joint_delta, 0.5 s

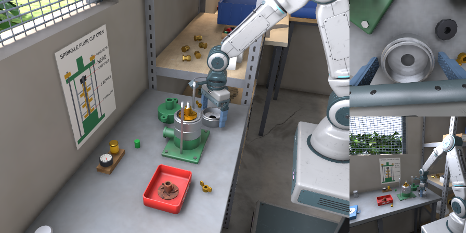R joints 7 19 12 120 -6 41 -39, 477 22 24, 0 0 -100, 74 -68 0, 108. Torso joints 441. Base. Camera 303 912 629, 28 -78 -56, -94 -34 1

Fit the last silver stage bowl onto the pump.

R500499500500500501500470 B500500500
